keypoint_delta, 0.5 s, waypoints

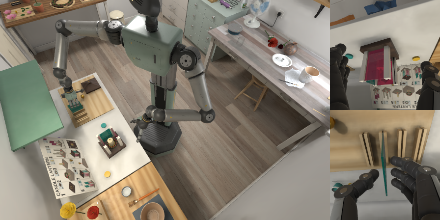R -675 1177 789, -13 99 -10, 56 0 -83, 20, tips 0 -20 145, 23 18 147, 0 18 147, -23 18 147. L -164 1135 545, -48 86 -15, 24 -4 -97, 126, tips 0 76 145, 23 -74 147, 0 -74 147, -23 -74 147. Base. Camera 2105, 3 84 53, 100 -3 0

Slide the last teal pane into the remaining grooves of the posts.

R500500500506500490493500509t500504500i500494500m500492500r500494500 L500500500i500500500m500500500r500500500 B500500500
